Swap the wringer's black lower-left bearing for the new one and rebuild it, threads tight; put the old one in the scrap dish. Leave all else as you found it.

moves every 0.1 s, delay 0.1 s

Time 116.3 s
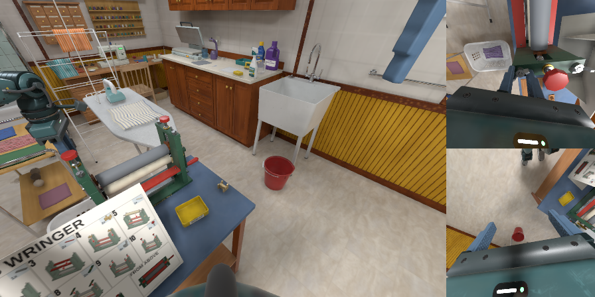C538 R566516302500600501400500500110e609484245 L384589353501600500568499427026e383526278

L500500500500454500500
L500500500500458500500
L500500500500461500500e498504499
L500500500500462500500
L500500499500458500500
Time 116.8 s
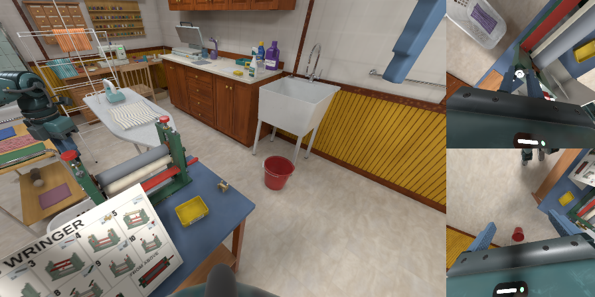C538 R566516302500600501400500500110e609484245 L384589353502600501600498498026e382527278

L500500499500454500500
L500500500500452500500
L501500500500454500514
L508500497500471500500
L515500495500490500500
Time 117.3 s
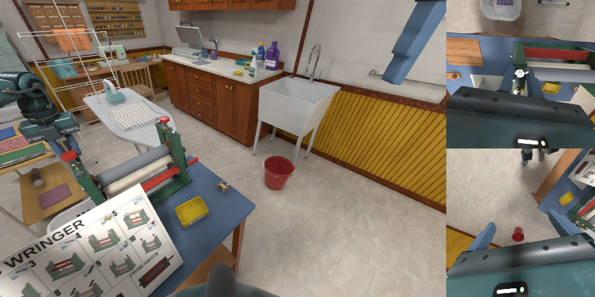C538 R566516302500600501400500500110e609484245 L385589353502600501574498568034e382526277

L515499497
L513499500
L514500507e508494509
L515500514e513495515
L510499515
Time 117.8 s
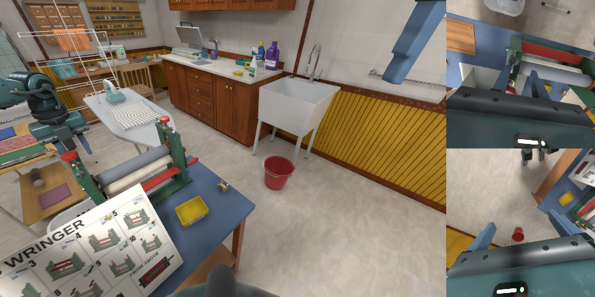C538 R566516302500600501400500500110e609484245 L393589354501600501571499570040e385524280

L502499514
L489500517
L480500519
L481500513
L485500504
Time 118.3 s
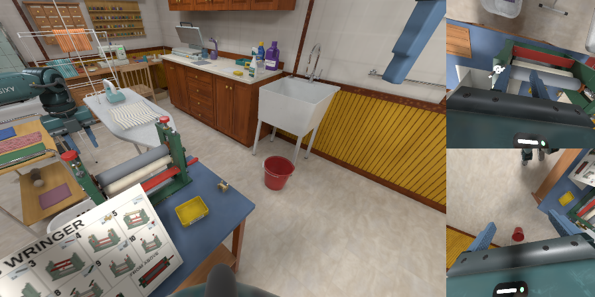C538 R566516301500600501400500500110e609484245 L389589363502600501571498570040e391527288

L485500493
L485500486
L491500485
L498500486
L510501483
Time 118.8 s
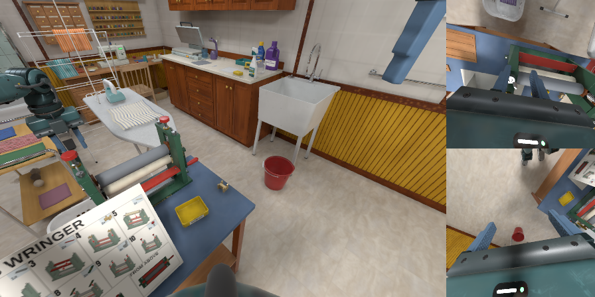C538 R566516302500600501400500500110e609484245 L383589358502600501571498570040e386527282

L519500480
L519500486
L515499497
L514499508
L515500514
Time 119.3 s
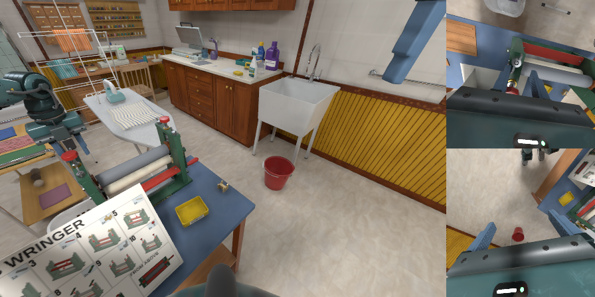C538 R566516302500600501400500500110e609484245 L391589352501600501571498570040e383525278

L511500515
L503500514
L489500517
L481499519
L486500513
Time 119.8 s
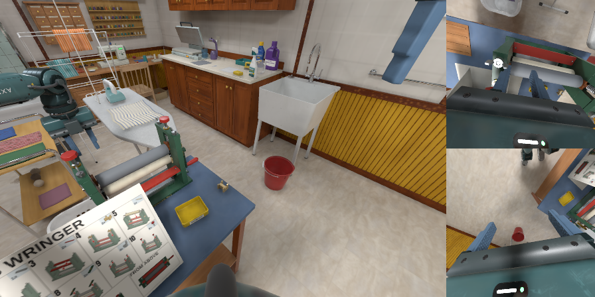C538 R566516302500600501400500500110e609484245 L391589361502600501571498570040e390527287

hold
L499500500
hold
L499500500
L495500500
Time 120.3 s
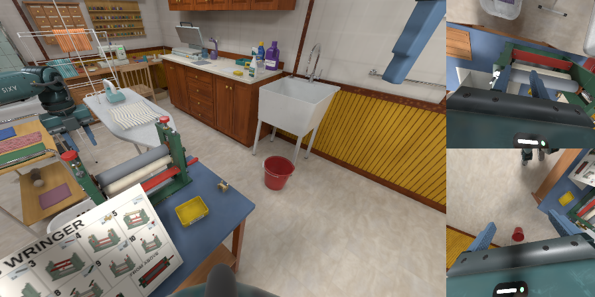C538 R566516302500600501400500500110e609484245 L389589363502600501571498570040e391527288

L490500499
L486500493
L485500487
L490500485
L498500486
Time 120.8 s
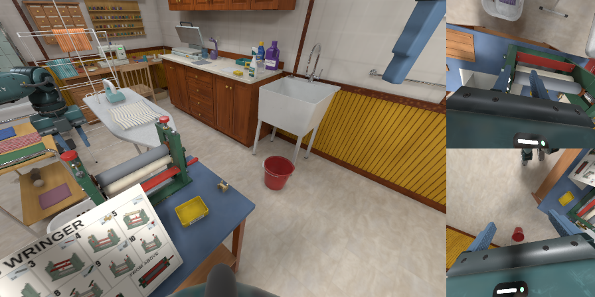C538 R566516302500600501400500500110e609484245 L383589360502600501571498570040e387527283

L510500483
L520500480e487492482
L520500486
L515499497
L514500507
